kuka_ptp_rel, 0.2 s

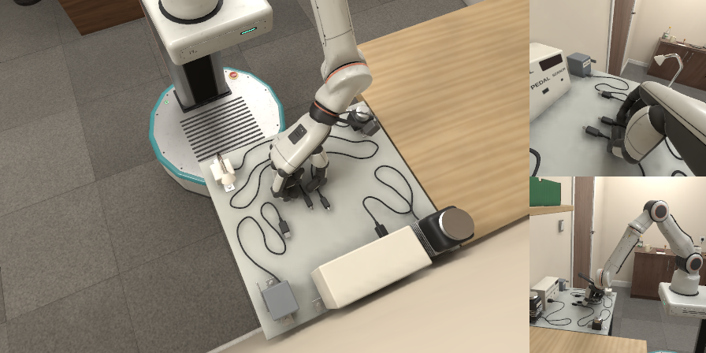R joints -21 37 113 129 -56 11, 634 33 798, 42 -2 -91, -5 -100 0, 7, tips 25 46 154, 25 87 156, 9 62 106, -14 57 94, -31 55 85. Torso joints 516. Base. Camera 828 -164 1537, -34 17 -92, 45 89 0

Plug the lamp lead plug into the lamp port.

PTP_REL {A1 -0.03, A2 -0.06, A3 0.01, A4 0.07, A5 -0.04, A6 -0.04}
GRIP(5.7)
SET_thumb({thumb_x 0.2, thumb_y 2.4, thumb_z -0.6})
SET_index({index_x 0.1, index_y -1.8, index_z 0.0})
